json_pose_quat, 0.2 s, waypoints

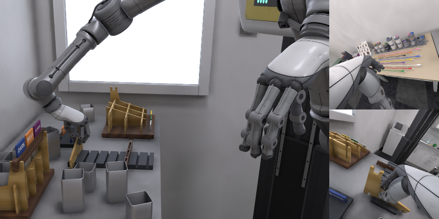R 370 -590 69, -13 -16 -98, -75 66 0, 1, tips 17 42 135, 26 59 136, 6 60 135, -11 44 68. L 445 199 372, 0 0 -100, -100 0 0, 104, tips 9 10 133, 25 -112 135, 6 -113 135, -11 -113 131. Base. Camera 883 438 560, -63 -71 -31, -75 66 4
{"right": {"position": [0.370, -0.590, 0.069], "rotation": [0.093, 0.407, -0.907, 0.044], "gripper": 0.001, "thumb": [0.017, 0.042, 0.135], "index": [0.026, 0.059, 0.136], "middle": [0.006, 0.060, 0.135], "ring": [-0.011, 0.044, 0.068]}, "left": {"position": [0.445, 0.199, 0.372], "rotation": [0.000, 0.707, -0.707, -0.001], "gripper": 0.104, "thumb": [0.009, 0.010, 0.133], "index": [0.025, -0.112, 0.135], "middle": [0.006, -0.113, 0.135], "ring": [-0.011, -0.113, 0.131]}, "base": [0.000, 0.000, 0.000]}

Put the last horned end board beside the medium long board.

{"right": {"position": [0.369, -0.590, 0.077], "gripper": 0.000, "thumb": [0.019, 0.057, 0.130], "index": [0.024, 0.050, 0.133], "middle": [0.006, 0.054, 0.132], "ring": [-0.011, 0.044, 0.065]}}
